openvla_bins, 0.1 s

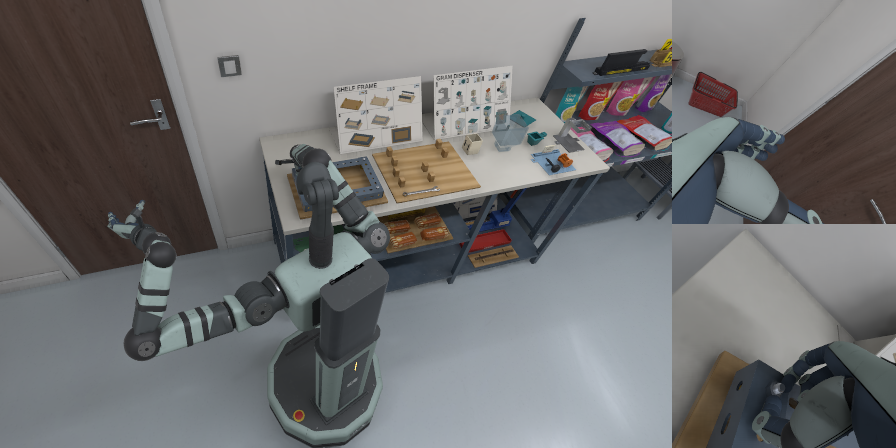R -154 -223 1736, -4 66 75, 7 -74 66, 4, tips 20 27 88, 17 49 87, 5 37 53, -8 36 47. L -601 -42 1166, -24 -73 64, 92 -37 -8, 81, tips 13 10 103, 18 -89 104, 3 -89 105, -11 -90 102. Base. Camera 2081, 4 -64 -77

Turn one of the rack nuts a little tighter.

130 118 122 132 127 129 0 126 127 128 128 129 128 128 128 128 128 128 128 128 128 128 128 128 128 255 128 128 128 128 128 128 128 128 128 128 128 128 128 128 128
